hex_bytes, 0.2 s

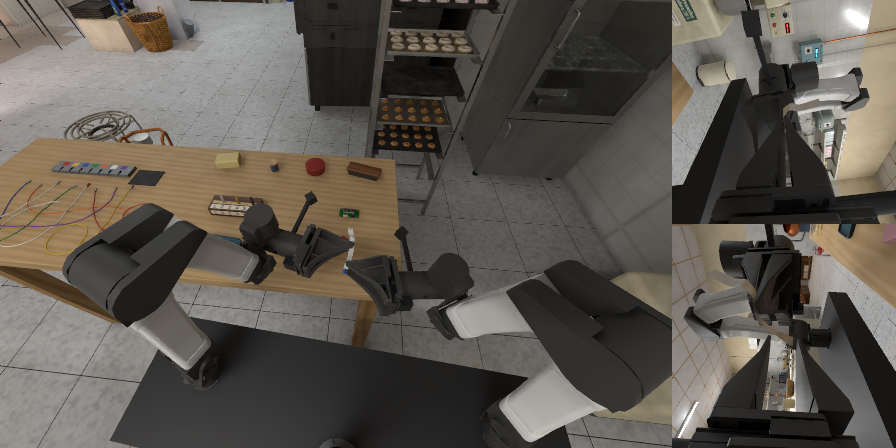R 32 497 258, -100 -3 -3, -3 100 -6, 26. L 28 474 302, 94 -1 -35, -4 -100 -7, 1. Camera 648, 0 80 60, 100 0 0

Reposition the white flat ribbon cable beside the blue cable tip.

7F28197F48088097F1A5B7FC7FD8038017FA7FBFFF
